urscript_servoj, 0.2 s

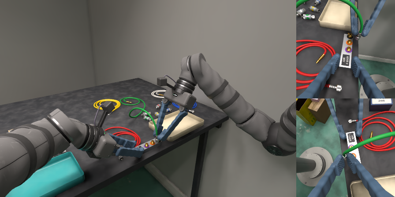R joints 8 26 10 119 115 -138 7, 445 -269 54, 21 51 -83, 92 -39 -1, 6. L joints 71 5 -98 61 -60 59 -99, 499 -201 24, -30 -75 -59, -93 38 0, 27. Camera 233 183 396, 46 -80 -39, -86 -50 1
servoj([0.1333, 0.4601, 0.1772, 2.0845, 2.0019, -2.4102, 0.1143]) # right
rq_move(243) # right
servoj([1.2475, 0.0848, -1.7157, 1.0644, -1.0539, 1.0215, -1.7193]) # left
rq_move(200) # left

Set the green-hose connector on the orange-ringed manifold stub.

servoj([0.1248, 0.4490, 0.1788, 2.0801, 1.9769, -2.4010, 0.0821]) # right
rq_move(245) # right
servoj([1.2482, 0.0848, -1.7163, 1.0650, -1.0544, 1.0210, -1.7183]) # left
rq_move(255) # left
